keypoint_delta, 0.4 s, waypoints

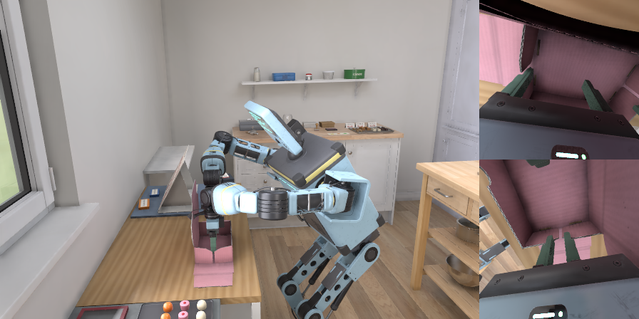R -129 694 1460, 2 100 -1, -100 2 -5, 20. L -123 713 1291, -1 100 0, -5 0 100, 96. Base. Camera 1567, -1 27 96, 100 3 0

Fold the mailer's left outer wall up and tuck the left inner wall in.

R500519500507499502496500502 L502448429503500452497498545 B500500500
